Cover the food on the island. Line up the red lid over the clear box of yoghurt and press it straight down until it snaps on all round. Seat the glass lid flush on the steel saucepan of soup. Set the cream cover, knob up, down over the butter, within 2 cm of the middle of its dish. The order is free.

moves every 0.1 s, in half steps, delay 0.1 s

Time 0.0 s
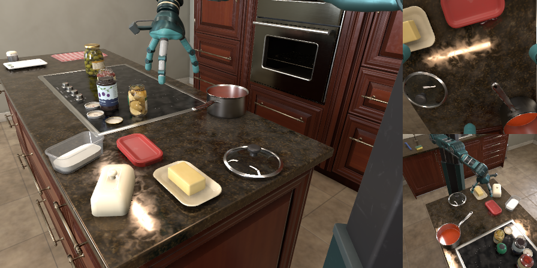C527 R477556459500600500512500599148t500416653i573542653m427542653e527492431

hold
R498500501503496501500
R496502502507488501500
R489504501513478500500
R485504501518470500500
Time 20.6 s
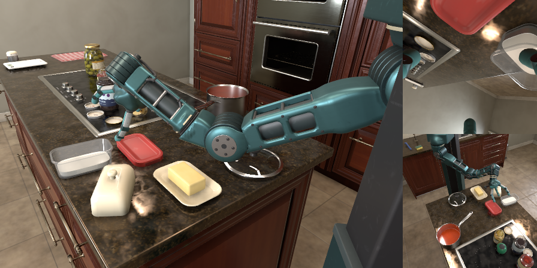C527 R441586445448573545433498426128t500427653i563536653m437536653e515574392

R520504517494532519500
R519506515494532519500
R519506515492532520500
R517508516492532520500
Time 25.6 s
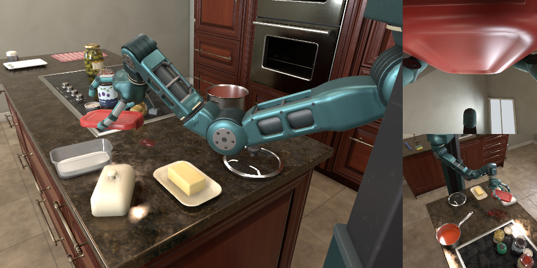C527 R433579441426565521446463424102t500437652i555532652m455526652e517573397

R467506478499462498500t500505500i494495500
R467508478499462498500t500507500i491493500m501500500
R466512477499462498500t500510500i488491500m505497500
R467512478500462500500t500513501i485489500m508496500
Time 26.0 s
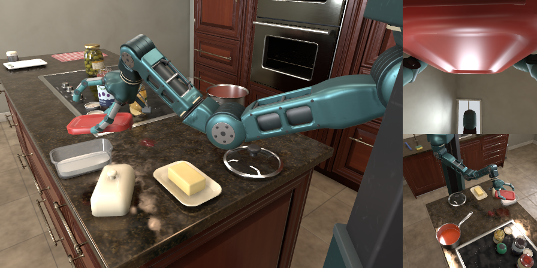C527 R426580435424565500468463413103t500437652i555532652m454527652e516571400

R467516478500462500500i485489500
R466518477499462498500t500510501i487490501m502499500
R466520477499462498500t500508500i489491500m498501500
R470524479499464498500t500507500i491492500m495503500
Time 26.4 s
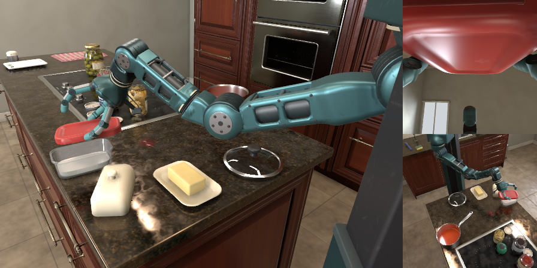C527 R419584430428566479493463407098t500437652i555532652m460523652e515566402

R473528482499470498500t500506500i492493500m495503500
R481532489500482500500i493494500m495503500
R492534493t500506500i494495500
R499524498t500505500m497502500
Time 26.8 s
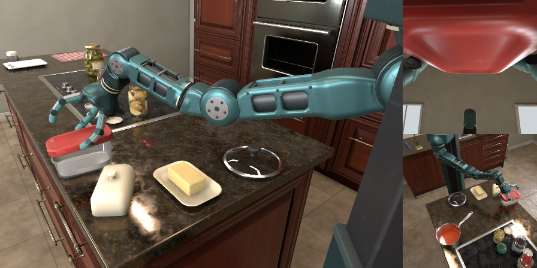C527 R414590426434567466510463408103t500436652i555532652m455526652e513559404

Rt500506500i493494500m499500500
Rt500510501i489492501m504498500
Rt500513500i485489500m508495499
Rt500515500i483488500m510494499
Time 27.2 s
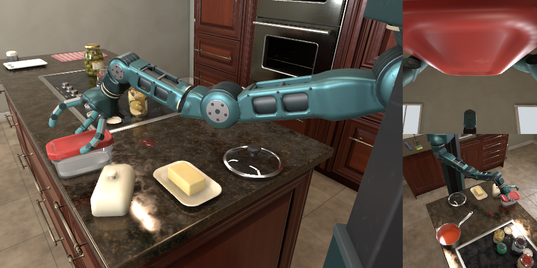C527 R414592426434567466509463408102t500437652i555532652m455526652e514560404

R502502504495500503500t500513500i484489500m506497500
R504504507489498505500t500510500i487490500m499500500
R504508512487498506500t500508501i489491501m495503501
R504508512489498505500t500507501i491492501m494504501
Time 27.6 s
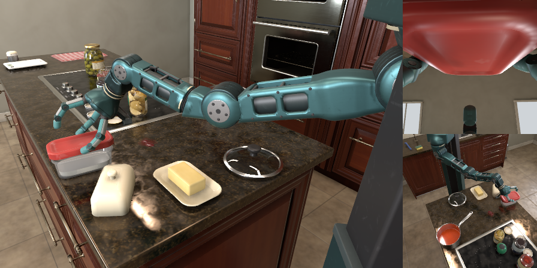C527 R414593427432563463511459410097t500437652i555532652m461522652e514561405

R504508507493500504500t500506501i492493501m494503501
R501510502t500505500i493494500m495503500
R500508496i493495501
R498504492t500507500i491493501m500500499
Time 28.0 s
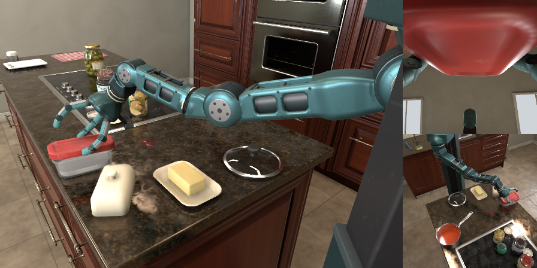C527 R414595428431560460512455412103t500436653i555532652m454526653e515561407

R498502492t500512500i487491500m505497500
R498500492t500515500i483488500m510494500
R500502491504500500500i482487499m509495499
R501504493510500502500t500513500i485489500m504497500
